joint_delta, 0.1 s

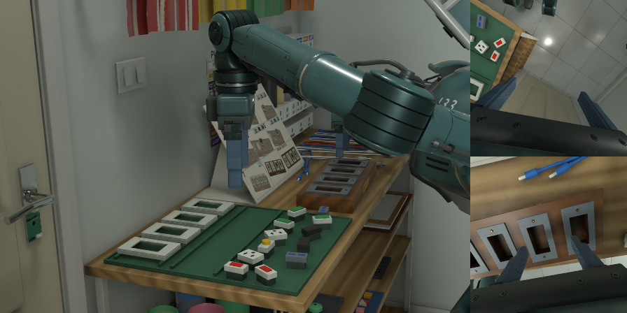R joints 117 108 -109 78 -100 96 -13, 238 -692 922, 0 -1 -100, -27 -96 1, 76. L joints 116 42 -92 92 -70 104 -128, 462 207 1122, 0 0 -100, 0 100 0, 110. Torso joints 369. Base. Camera 373 1166 1396, 9 -96 -26, -100 -9 -3

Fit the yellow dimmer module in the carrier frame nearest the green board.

R502515485634515509627500 B500500500
